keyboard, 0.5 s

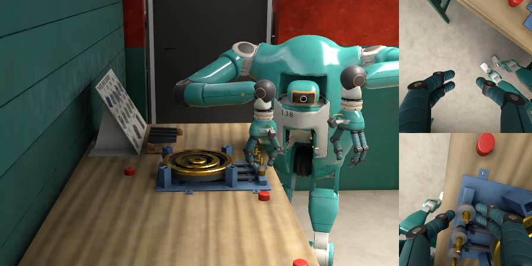R 200 559 1575, 0 100 -1, -96 -1 -29, 37, tips 0 -28 145, 12 26 146, -12 27 146. L 426 491 1422, 0 100 0, -49 0 87, 38, tips 0 28 145, 12 -27 147, -12 -27 146. Base. Camera 628, 0 28 96, 100 0 0

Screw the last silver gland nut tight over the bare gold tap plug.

R> a1 r2 q59 j1 z2 thumb 0 -1 1 middle 0 1 1
